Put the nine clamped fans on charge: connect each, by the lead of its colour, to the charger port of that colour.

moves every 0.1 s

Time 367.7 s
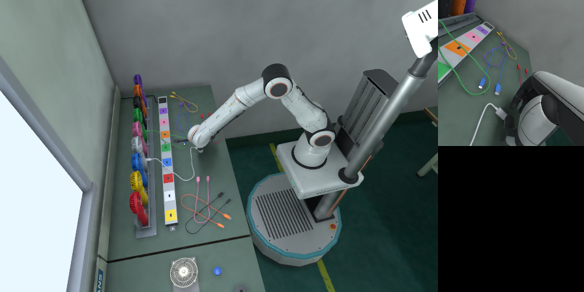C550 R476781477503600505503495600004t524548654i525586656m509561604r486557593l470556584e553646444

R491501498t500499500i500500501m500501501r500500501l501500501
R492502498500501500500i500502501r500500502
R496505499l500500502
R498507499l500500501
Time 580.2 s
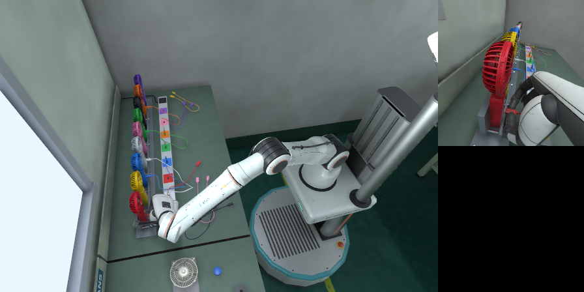C550 R427770371455589502496496600000t524554652i528581657m509564589r486561579l469559572e545673380

hold
Ri502484491
hold
hold
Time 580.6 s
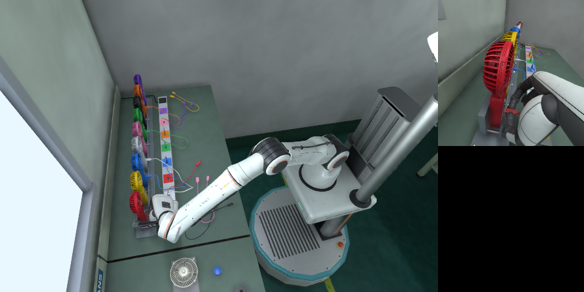C550 R427770370455589502496496600000t526554653i529580657m509564589r486561579l469559572e545673380

Rt505516493i500483490
hold
hold
Ri503484491
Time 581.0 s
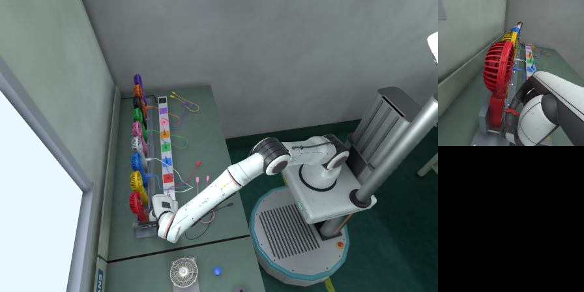C550 R427770370455589502496496600000t527553654i526580656m509564589r486561579l469559572e545673380

hold
hold
R501499501
R502499502
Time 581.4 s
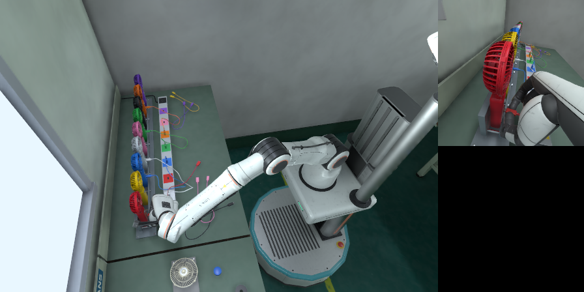C550 R427770370455589502496496600000t529553654i526580656m509564589r486561579l469559572e545673380

R502499503
R502498504
R501499503
R500501501
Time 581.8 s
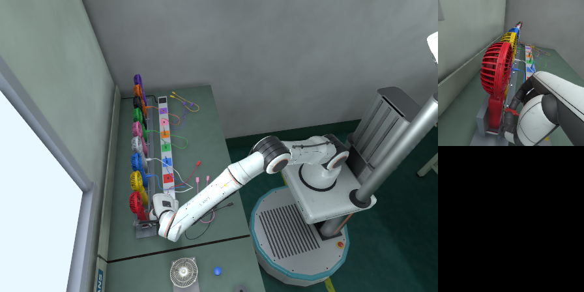C550 R427770371455589502496496600000t530553654i526580656m509564589r486561579l469559572e545672380

R500500500t500516493
R500497500
R500498501
R500500501
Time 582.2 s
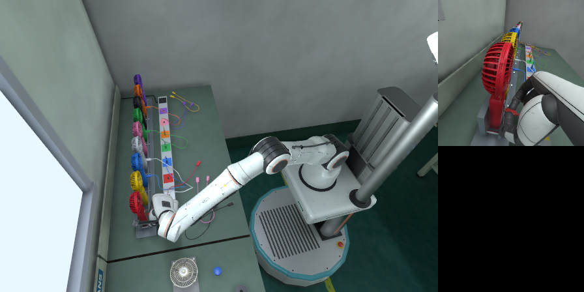C550 R427770371455589502496496600000t529553654i526580656m509564589r486561579l469559572e545673380

hold
R500498500
R499498500
R499499501
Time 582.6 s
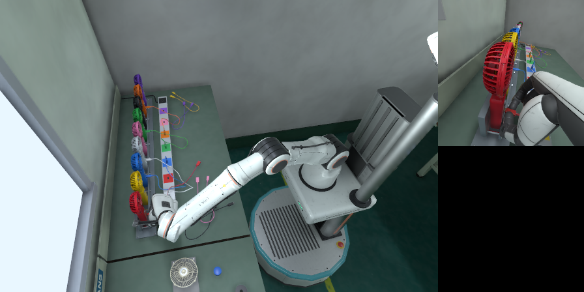C550 R427770371455589502496496600000t529553654i526580656m509564589r486561579l469559572e544673380

hold
hold
hold
hold
Rt500516492
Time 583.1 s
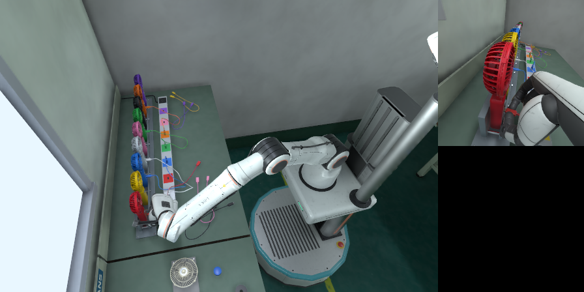C550 R426770371455589502496496600000t529553654i526580656m509564589r486561579l469559572e544673380

hold
hold
hold
hold
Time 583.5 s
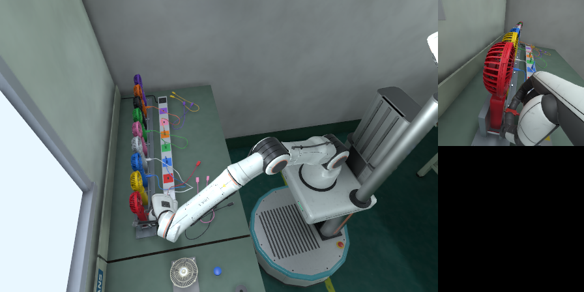C550 R426770371455589502496496600000t528553654i526580656m509564589r486561579l469559572e544673380

hold
R504499500
R508499500
R507499500
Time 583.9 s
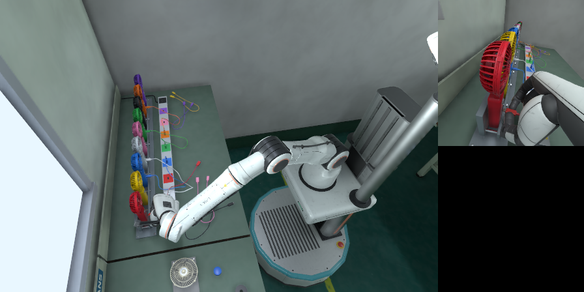C550 R428770371455589502496496600000t528553654i526580656m509564589r486561579l469559572e545672380

hold
hold
Rt499516492
hold
hold
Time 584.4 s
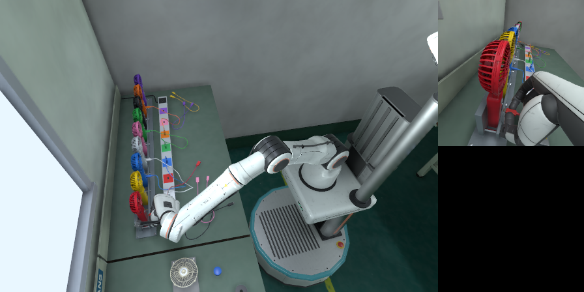C550 R428770371455589502496496600000t527553654i526580656m509564589r486561579l469559572e545671380

hold
hold
hold
R501500503500499504500
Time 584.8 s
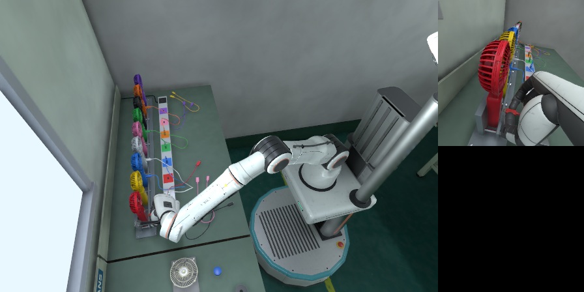C550 R428770371455589502496496600000t526553654i526580656m509564589r486561579l469559572e545671380

R501501504499498507500
R500501503499498505500
R497499501
R496499500
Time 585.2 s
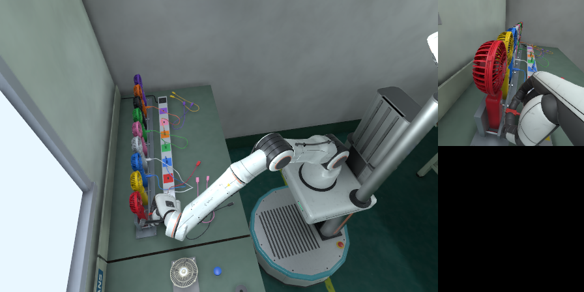C550 R427771372449586500494496600000t526553654i526580656m509564589r486561579l469559572e547669381

R497498500
R498499501
R499501501
R499500500
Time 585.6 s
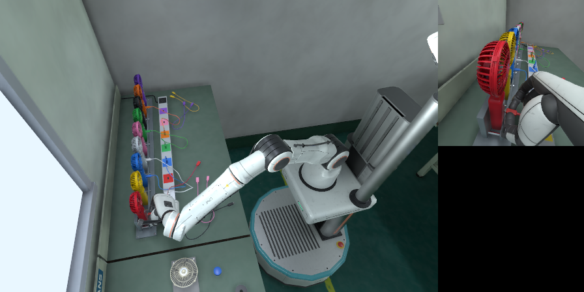C550 R426771372450586500494496600000t526553654i526580656m509564589r486561579l469559572e546670381

R500498500
R500499500
R499500501
hold
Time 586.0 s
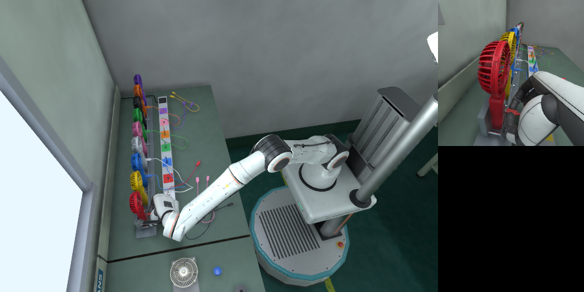C550 R426771371449586500494496600000t526553654i526580656m509564589r486561579l469559572e546671381

R499499500
hold
R499499500
hold
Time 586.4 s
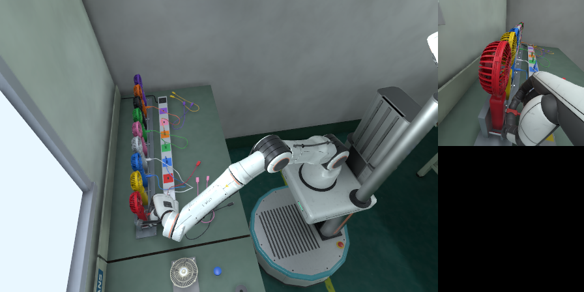C550 R426771371449586500494496600000t525554654i526580656m509564589r486561579l469559572e546671381

hold
hold
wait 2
R498499500
R497499500t503522488i504478487
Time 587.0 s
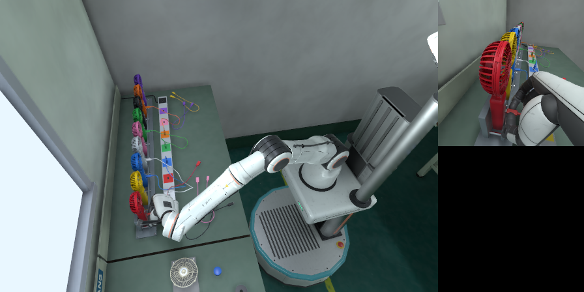C550 R425771371449586500494496600000t524554653i526581656m509564589r486561579l469559572e545671381

R497499500t504523487i505476485
R497498500t504523487
R497498499t505523488
R496498499
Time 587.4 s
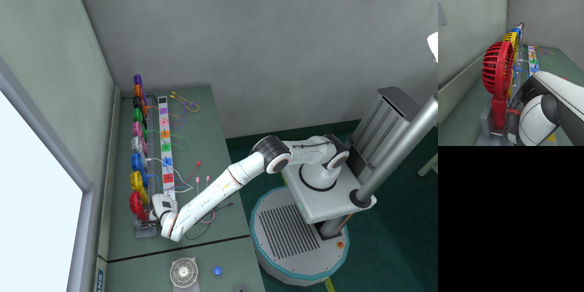C550 R425771371450586500494496600000t523555652i526581656m509564589r486561579l469559572e545672381

R496498499
R496498499
hold
hold
R499498500t505519491i504479488
